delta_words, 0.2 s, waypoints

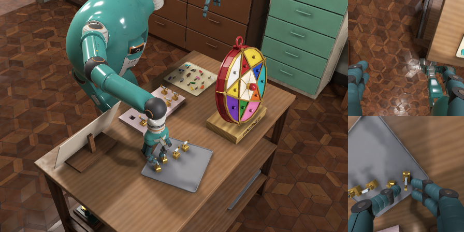R -44 1004 856, 1 100 1, -86 1 -51, 17, tips 0 -18 145, 12 17 147, -12 17 147. L 210 880 1766, 1 100 -1, -50 0 -87, 126, tips 0 75 145, 12 -74 147, -12 -74 147. Base. Camera 1090, 1 68 73, 100 -2 0

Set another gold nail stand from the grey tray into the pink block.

R down 8 cw 6 open 1t500500500i500499500m500500500 L right 0
